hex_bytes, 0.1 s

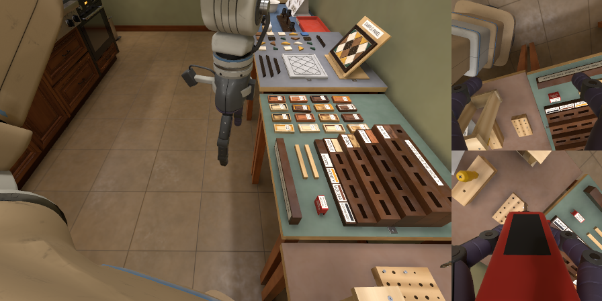R 385 300 107, -2 100 0, -64 -2 77, 34, tips 0 -27 145, 0 24 146. L 11 316 317, 0 100 -1, 26 1 97, 100, tips 0 59 146, 0 -58 146. Base. Camera 738, 0 74 67, 100 0 0

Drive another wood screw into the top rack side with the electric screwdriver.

7337C28EA800800800D888008008008008008008037FD7FF800800800354800800800800800800800800800
